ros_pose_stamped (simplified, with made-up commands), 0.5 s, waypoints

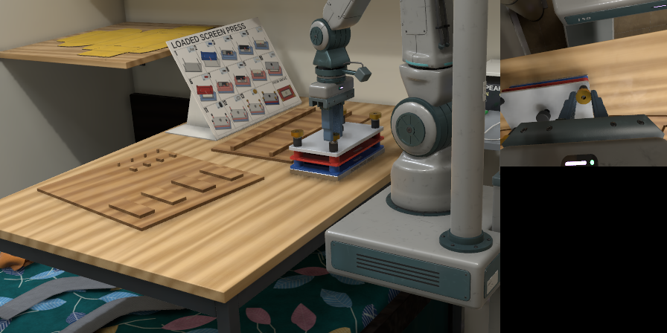R 329 -91 949, 0 1 -100, 5 100 1, 27. Base. Camera -539 1342 1461, 58 -75 -33, -80 -59 -7
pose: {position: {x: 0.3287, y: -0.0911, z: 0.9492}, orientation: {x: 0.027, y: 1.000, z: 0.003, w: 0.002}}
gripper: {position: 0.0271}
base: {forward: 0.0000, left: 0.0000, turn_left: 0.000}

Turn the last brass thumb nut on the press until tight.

pose: {position: {x: 0.3279, y: -0.0938, z: 0.9492}, orientation: {x: 0.025, y: 1.000, z: 0.001, w: 0.002}}
gripper: {position: 0.0411}
base: {forward: -0.0001, left: 0.0000, turn_left: -0.001}
